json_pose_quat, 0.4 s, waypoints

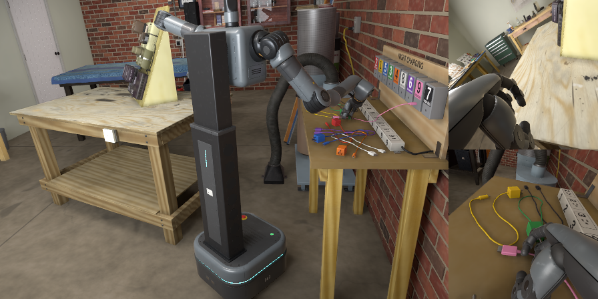R 556 -273 870, -27 34 -90, 89 45 -9, 15, tips 17 24 107, 26 68 109, 6 44 75, -13 41 67. L 182 523 1061, -5 17 -98, 81 -56 -14, 14, tips 17 -25 108, 26 -67 109, 6 -44 75, -13 -40 66. Base. Camera -971 -1144 1438, 58 72 -39, 76 -65 -8
{"right": {"position": [0.556, -0.273, 0.870], "rotation": [0.208, -0.518, -0.826, -0.074], "gripper": 0.015, "thumb": [0.017, 0.024, 0.107], "index": [0.026, 0.068, 0.109], "middle": [0.006, 0.044, 0.075], "ring": [-0.013, 0.041, 0.067]}, "left": {"position": [0.182, 0.523, 1.061], "rotation": [0.089, -0.884, -0.458, -0.016], "gripper": 0.014, "thumb": [0.017, -0.025, 0.108], "index": [0.026, -0.067, 0.109], "middle": [0.006, -0.044, 0.075], "ring": [-0.013, -0.040, 0.066]}, "base": [0.000, 0.000, 0.000]}

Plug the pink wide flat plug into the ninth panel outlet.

{"right": {"position": [0.571, -0.262, 0.870], "rotation": [0.207, -0.518, -0.827, -0.074], "index": [0.026, 0.067, 0.109]}, "left": {"gripper": 0.013, "thumb": [0.017, -0.026, 0.108], "ring": [-0.013, -0.040, 0.067]}}
